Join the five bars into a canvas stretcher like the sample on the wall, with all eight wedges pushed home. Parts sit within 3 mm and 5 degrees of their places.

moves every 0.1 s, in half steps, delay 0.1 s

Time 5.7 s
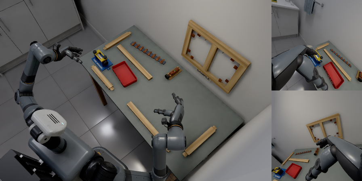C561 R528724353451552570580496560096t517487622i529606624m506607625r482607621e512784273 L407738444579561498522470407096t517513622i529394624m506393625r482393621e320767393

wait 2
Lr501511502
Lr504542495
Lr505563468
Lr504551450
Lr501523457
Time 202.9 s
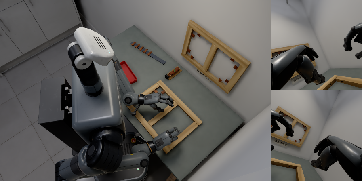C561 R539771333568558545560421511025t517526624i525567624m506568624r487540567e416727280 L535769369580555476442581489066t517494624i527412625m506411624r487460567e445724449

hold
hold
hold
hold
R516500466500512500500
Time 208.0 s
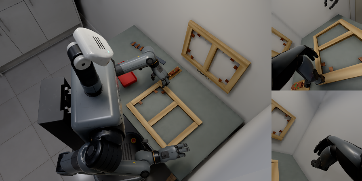C561 R549771312578557526560420494025t517526624i525567624m506568624r487540567e417728287 L528781421500600501421499561066t517494624i527412625m506411624r487460567e429744408

hold
L500500500500500500500
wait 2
L494506545t500498500i500503500m500503500
L487512586t500492500i499508500m500508500
L485516603t500489500i499512500m500512500
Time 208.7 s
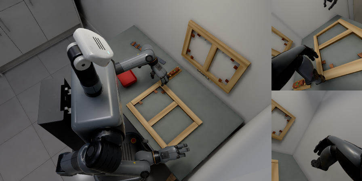C561 R549771312578557526560420494025t517526624i525567624m506568624r487540567e417729287 L527782427501600500421500562064t517494624i527414625m506413624r487460567e429743409

L484516605t500489500i499512500m500512500e517492541
L483516602499500502500t500490500i499512500m500512500e521492541
L485514599t500491500i500505500m500507500
L484514601t500492500i499505500m500505500
L483514602t500497500m500503500
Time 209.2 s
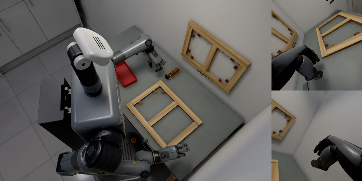C561 R549771312578557526560420494025t517526624i525567624m506568624r487540567e417728287 L523786456500600499422501562032t517478624i526429625m506430624r487460567e433741421

L483516602t500498499m500501500
L483516602t501491498i500506499m500505499r500500498
L483514602t500497500i500502500m500501500r500500499
L485514599t500494499i500503499m500503499r500500498
L485516594t499504501i500497501m500499501r500500501
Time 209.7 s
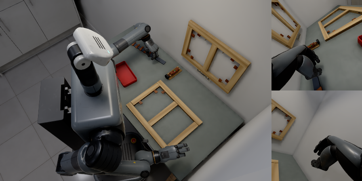C561 R549771312578557526560420494025t517526624i525567624m506568624r487540567e417728287 L518791484500600499422501562020t517471623i525435624m506434624r487460566e441735436

L485518583
L491522550m500498501
L496522516i500499500m500499500
L497514501
hold
